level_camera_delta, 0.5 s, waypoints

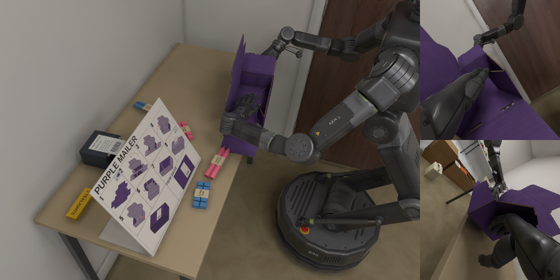R 239 927 1330, -50 86 -9, -33 -29 -90, 61, tips 15 8 124, 25 86 126, 5 83 125, -12 85 122, -27 88 109. L 179 977 1087, 28 87 41, -30 48 -82, 30, tips 49 -103 79, 27 -143 97, 4 -153 102, -17 -145 97, -40 -123 85. Base. Camera 1769, 1 71 70, 100 -1 0

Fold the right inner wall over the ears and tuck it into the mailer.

R504506504497500497508t499500500i498506499m499511500r500501500l499499500 L506512500497501498499t500499499i500500500m500500500r500500500l500501501 B500500500
